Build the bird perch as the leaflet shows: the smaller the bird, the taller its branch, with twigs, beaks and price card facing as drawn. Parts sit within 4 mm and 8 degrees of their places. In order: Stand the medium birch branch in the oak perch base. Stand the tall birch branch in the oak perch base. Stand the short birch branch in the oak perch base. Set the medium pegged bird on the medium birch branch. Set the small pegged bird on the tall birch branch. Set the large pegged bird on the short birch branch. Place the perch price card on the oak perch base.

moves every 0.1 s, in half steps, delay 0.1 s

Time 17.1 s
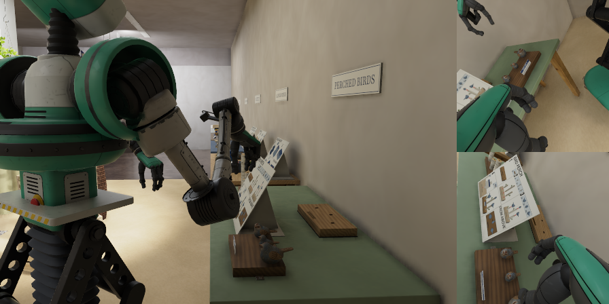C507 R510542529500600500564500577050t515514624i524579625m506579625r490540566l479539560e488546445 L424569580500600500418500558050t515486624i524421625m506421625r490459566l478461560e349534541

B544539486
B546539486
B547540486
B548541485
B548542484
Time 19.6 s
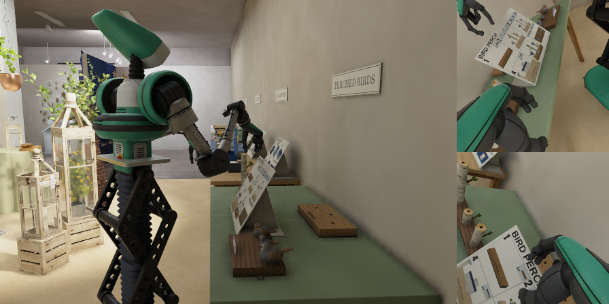C507 R527542652500600500581500559050t515514624i524579625m506579625r490540566l479539560e485546575 L456569723500600500435500576050t515486624i524421625m506421625r490459566l478461560e375534702

B530526490
B528524491
B525523492
B524521493
B521518493
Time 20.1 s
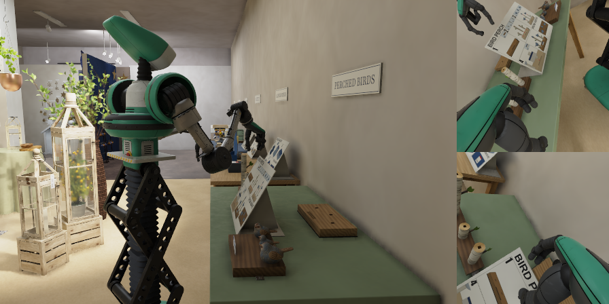C507 R532542667500600500583500556050t515514624i524579625m506579625r490540566l479539560e487546591 L463569740500600500437500578050t515486624i524421625m506421625r490459566l478461560e380534721

B519516494
B515514495
B513512496
B511509497
B508507497
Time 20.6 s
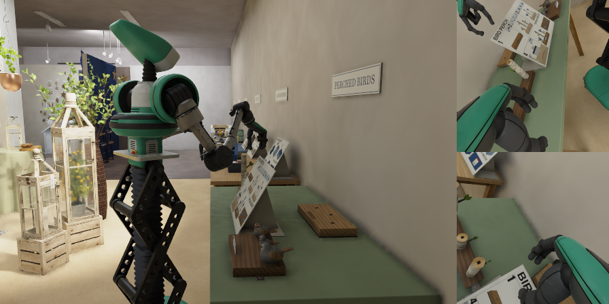C507 R534542675500600500584500555050t515514624i524579625m506579625r490540566l479539560e489546600 L467569750500600500439500579050t515486624i524421625m506421625r490459566l478461560e384534732

B505505498
hold
hold
hold
hold
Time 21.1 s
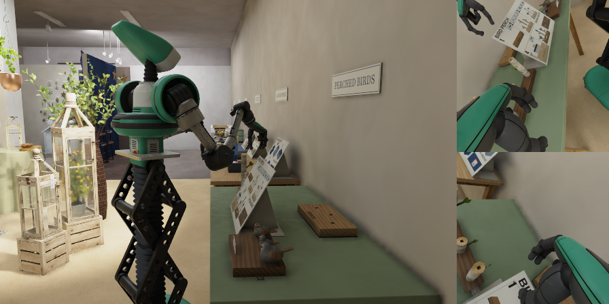C507 R535542677500600500584500555050t515514624i524579625m506579625r490540566l479539560e489546601 L468569752500600500439500579050t515486624i524421625m506421625r490459566l478461560e385534734

hold
hold
R492512517
R483528532
R474546548
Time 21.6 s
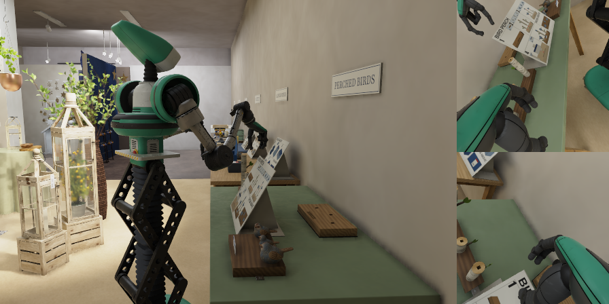C507 R534543679500600500584500554050t515514624i524579625m506579625r490540566l479539560e488546602 L468569752500600500439500579050t515486624i524421625m506421625r490459566l478461560e385534734

R470560555
R470576555e491506498
R473586552503502500500e492506491
R481592538
R484594528
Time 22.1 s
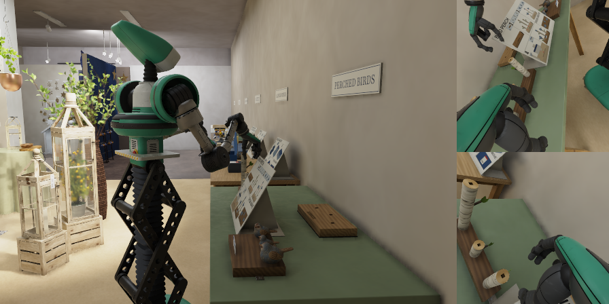C507 R527561692500600500584500554050t515514624i524579625m506579625r490540566l479539560e484548603 L468569752500600500439500579050t515486624i524421625m506421625r490459566l478461560e385534734

R489588514
R495576506t500502500i500498500m500498500
R500560500t500505500l500500499
R501544498t500502500
R500526497t500505500i500498500m500498500
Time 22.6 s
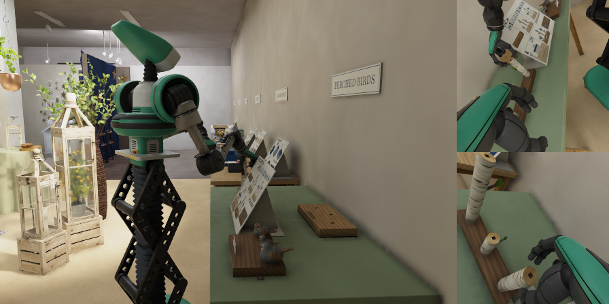C507 R526580695500600500584500554046t515517624i524578625m506578625r490540566l478539560e479551601 L468569752500600500439500579050t515486624i524421625m506421625r490459566l478461560e385534734

Rt500499500i500499500m500499500
hold
Rt500501500i500498500m500498500
Rt500508500i500492500m500492500
Rt500511500i500488500m500488500
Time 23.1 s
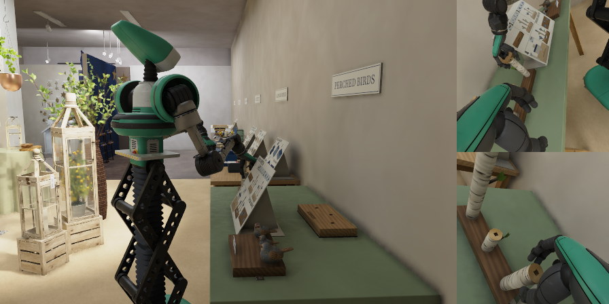C507 R526582695500600501584500554040t515519624i524574625m506574625r490540566l478539559e479551600 L468569752500600500439500579050t515486624i524421625m506421625r490459566l478461560e385534734

Rt500511500i500489500m500489500
Rt500503500i500499500m500499500
Rt501516495i499495498m500495497r500500498l501500498
Rt503528489i498489496m499489494r500500497
Rt503532487i498485495m499484493l501500497
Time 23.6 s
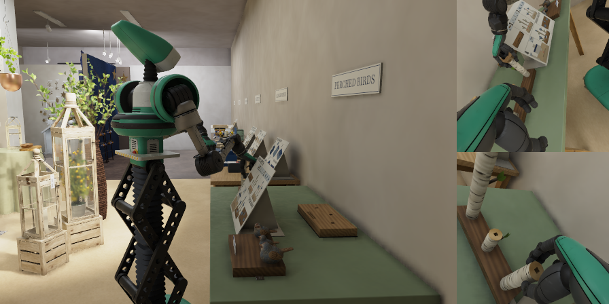C507 R526582695500600501584500554024t515528624i524567625m506568625r490540564l479539558e479551600 L468569752500600500439500579050t515486624i524421625m506421625r490459566l478461560e385534734

R500496500t503531488i498482495m499483493r500500497
R500482500i498482494r500500497l500500498
R499468502l500500498
R499462502t503530488i497484495m500484494r500500497l500501498
R500466500t503529489i497485495m500485494l501501498
